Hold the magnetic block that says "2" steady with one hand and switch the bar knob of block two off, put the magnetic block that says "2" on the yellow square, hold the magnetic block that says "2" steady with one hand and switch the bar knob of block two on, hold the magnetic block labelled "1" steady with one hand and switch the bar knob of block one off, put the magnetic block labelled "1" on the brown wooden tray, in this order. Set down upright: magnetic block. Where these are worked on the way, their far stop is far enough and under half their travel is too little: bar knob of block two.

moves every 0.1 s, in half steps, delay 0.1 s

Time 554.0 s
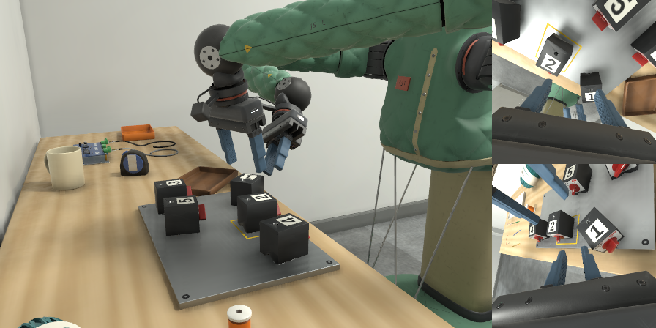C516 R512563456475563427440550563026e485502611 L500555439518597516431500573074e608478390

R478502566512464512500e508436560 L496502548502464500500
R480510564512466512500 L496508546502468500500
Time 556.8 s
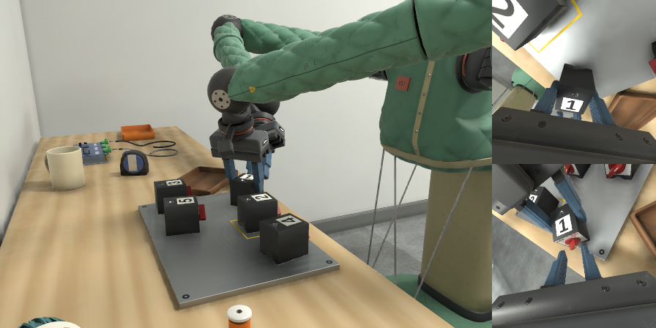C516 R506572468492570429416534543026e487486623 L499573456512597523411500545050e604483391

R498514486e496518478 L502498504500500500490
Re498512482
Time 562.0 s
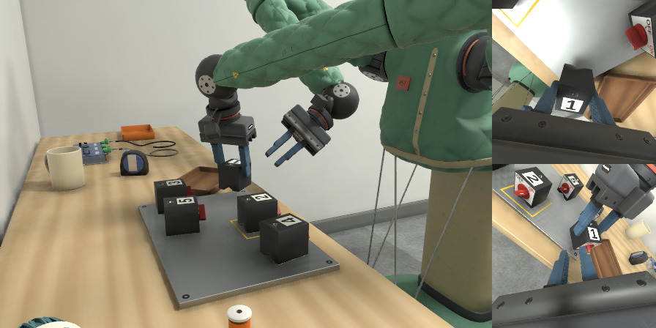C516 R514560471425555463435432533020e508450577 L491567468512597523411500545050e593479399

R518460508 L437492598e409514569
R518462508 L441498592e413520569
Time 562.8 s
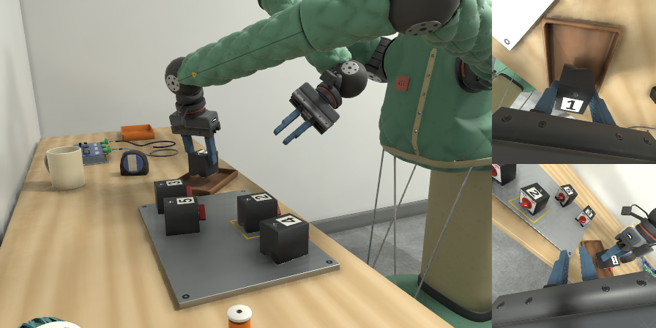C516 R518549473425555464435432533020e511442580 L472569496512597523411500545050e570480418

hold
R500496504 L500490502
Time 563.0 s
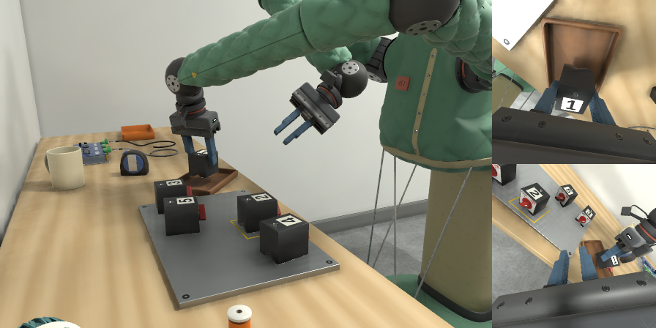C516 R518549473425555464435432533020e511442580 L472569496512597523411500545050e569480419

L500492502
L502498502
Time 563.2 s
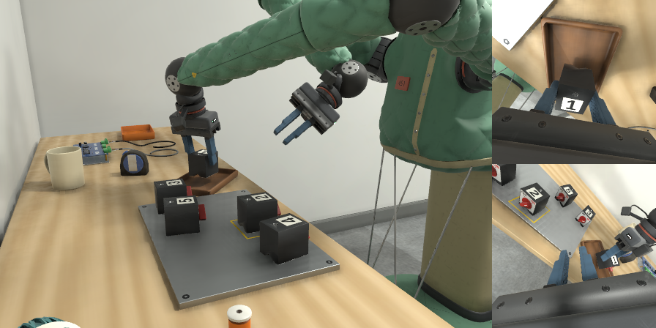C516 R518549473425555464435432533020e511442581 L472569496512597523411500545050e569480419

L502508502
L502516502
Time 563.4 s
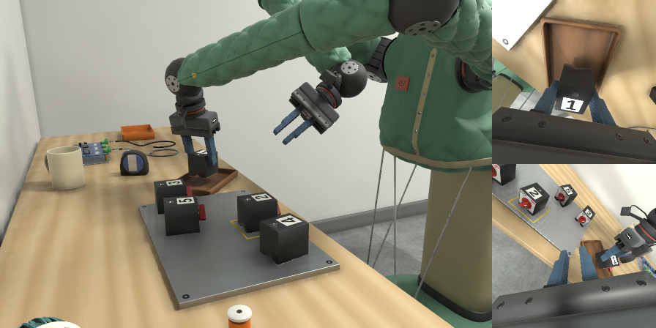C516 R518549473425555464435432533020e511442581 L472569496512597523411500545050e569481419

L502520502
L502512502
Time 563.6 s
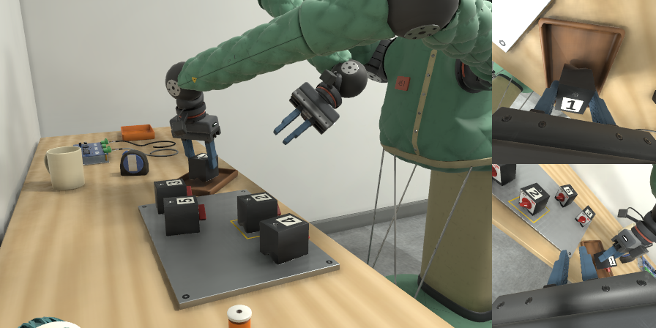C516 R518549473425555464435432533020e511442581 L472572496512597523411500545050e569482419

L500502502
hold
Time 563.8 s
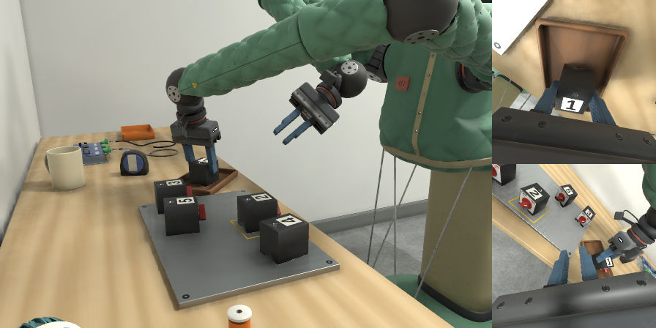C516 R518549473425555464435432533020e511442581 L472574496512597523411500545050e569484418

hold
hold
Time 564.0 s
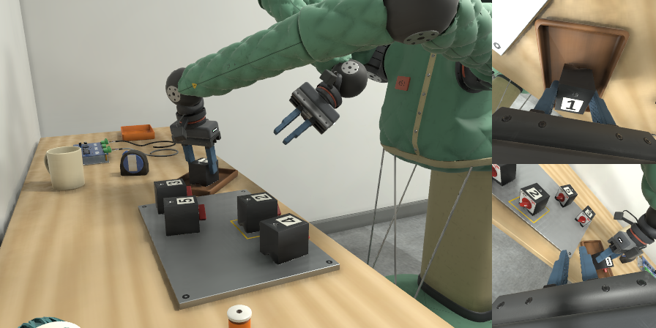C516 R518549473425555463435432533020e511442581 L472574496512597523411500545050e568484418

R502498502 L502502504500500500524
hold
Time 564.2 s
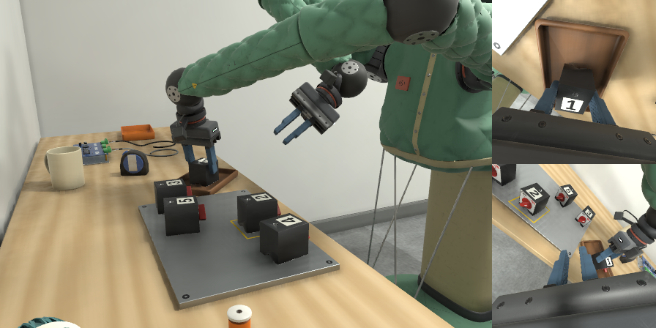C516 R518549473425555463435432533020e511442581 L472574496512597523411500545050e568484418

hold
hold
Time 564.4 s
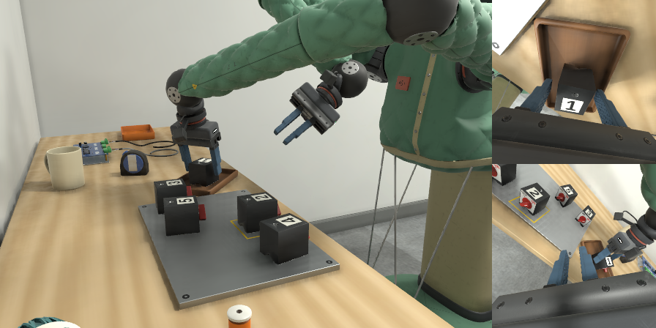C516 R518549473425555464435432533020e511442580 L472575496512597523411500545074e568484419

R500496502500500500540 L502496500
R502496502500500500540 L500488498
R502496502500500500540 L498474496
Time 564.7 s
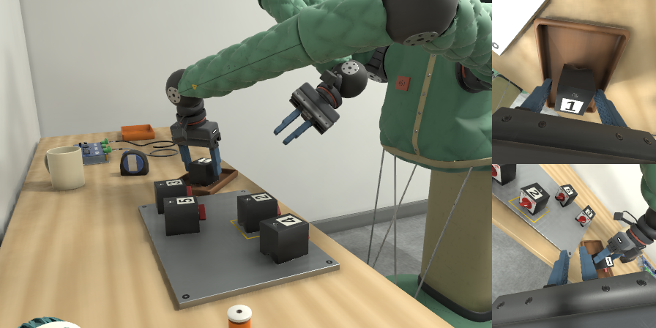C516 R518549473425555464435432533020e511442581 L472575496512597523411500545074e568484418

R502498502500500500538 L496450494e498488506
L494430490e500476508
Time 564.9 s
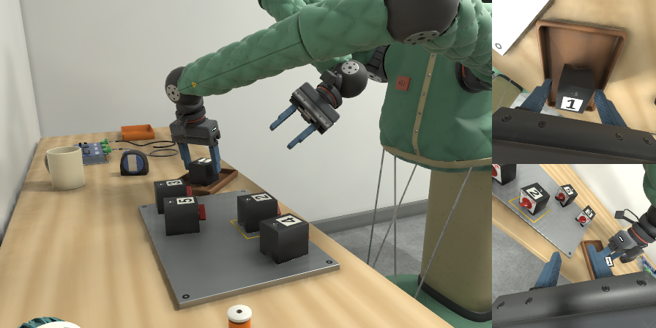C516 R518549473425555464435432533058e511442581 L472573495512597523411500545074e569484418

R502496504 L494412490e504472506
L496400490e506470506
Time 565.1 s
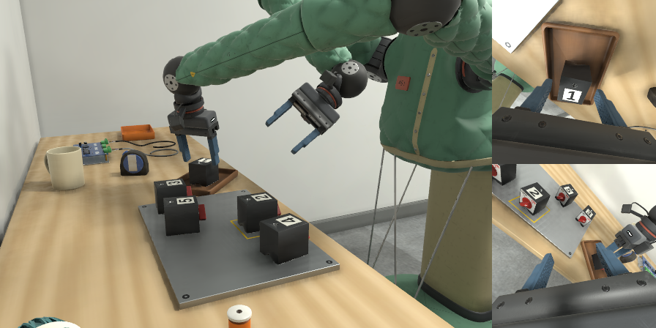C516 R518549473425555464435432533074e511442580 L471566494512597523411500546074e570480418

L498392492e506466508
L498396496e502470512
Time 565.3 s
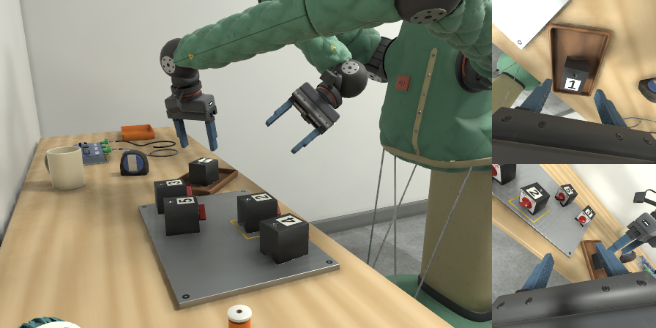C516 R518549473425555464435432533074e511442581 L471556493512597523411500545074e572475418

L498418500e498480512
L500448500e494492510
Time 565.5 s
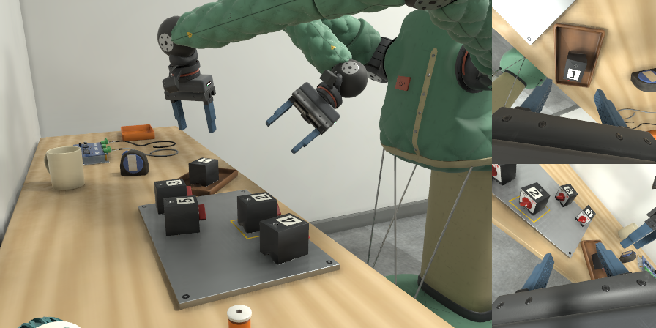C516 R518549473425555464435432533074e511442581 L470545492512597523411500545074e573470419

L500474500
L500490502
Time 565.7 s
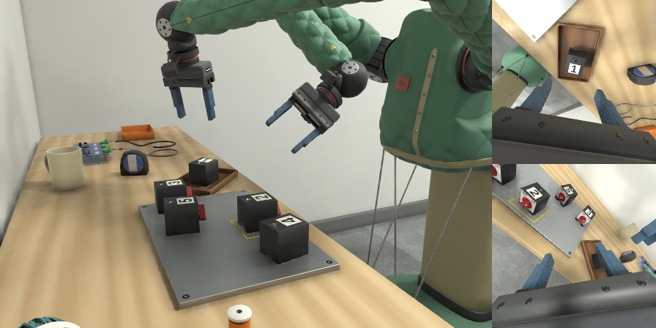C516 R518549473425555464435432533074e511442581 L470539492512597523411500545074e574468419

hold
hold
